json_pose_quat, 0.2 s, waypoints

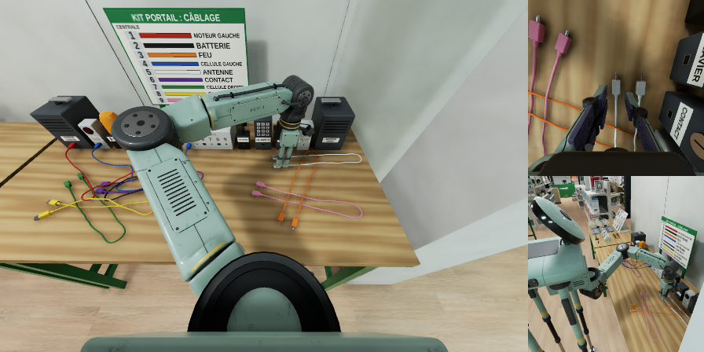R 700 -65 41, 0 9 -100, 100 8 0, 28. Base. Head 0 50. Camera 233 0 505, 64 0 -77, 0 -100 0
{"arm": {"position": [0.700, -0.065, 0.041], "rotation": [0.031, -0.677, -0.735, -0.030], "gripper": 0.028}, "base": [0.000, 0.000, 0.000], "head": [0.001, 0.878]}

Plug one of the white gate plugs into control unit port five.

{"arm": {"position": [0.700, -0.064, 0.027], "rotation": [0.030, -0.678, -0.734, -0.030], "gripper": 0.023}}
